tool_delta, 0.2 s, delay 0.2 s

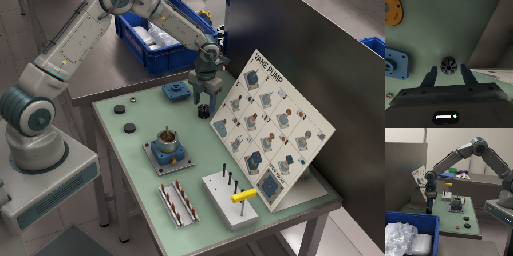R 54 999 1293, -1 100 0, 73 0 -68, 58. Base. Camera 1047, 1 65 76, 100 -1 0

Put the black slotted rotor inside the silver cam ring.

R500500506 B500500500
